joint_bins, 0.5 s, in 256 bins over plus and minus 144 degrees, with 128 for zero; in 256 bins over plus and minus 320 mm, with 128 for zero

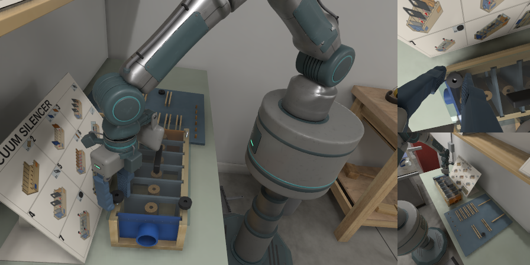R joints -41 51 83 0 46 -114, 515 423 129, 0 0 -100, -41 -91 0, 38. Torso joints 320. Base. Camera 353 820 621, 2 -81 -58, -98 -12 14

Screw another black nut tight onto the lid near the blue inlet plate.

128 129 126 128 129 93 64 128 128 128 128
